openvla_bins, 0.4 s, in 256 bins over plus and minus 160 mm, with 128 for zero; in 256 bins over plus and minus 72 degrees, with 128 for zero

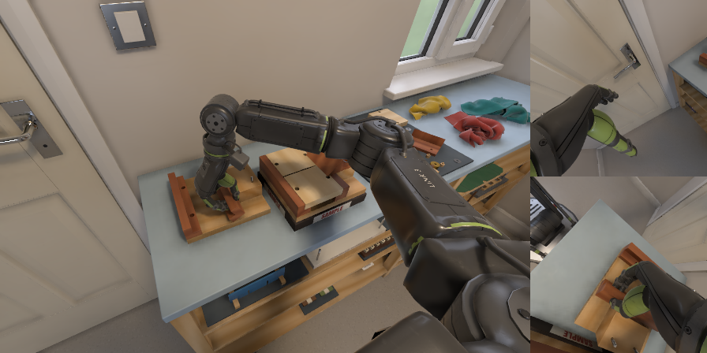R -87 59 590, 38 53 76, -81 58 0, 14, tips 15 32 124, 24 61 125, 6 61 125, -9 40 58, -21 40 53. L -499 19 263, 0 73 69, 45 61 -65, 96, tips 15 12 123, 21 -106 124, 4 -106 125, -13 -107 122, -28 -104 102. Base. Camera 513, 0 -73 -69

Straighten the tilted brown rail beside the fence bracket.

132 125 128 121 117 139 0 128 128 128 128 128 127 128 128 128 127 129 127 128 129 127 128 128 128 128 128 128 255 128 128 128 128 128 128 128 128 128 128 128 128 128 128 128 128 128 128
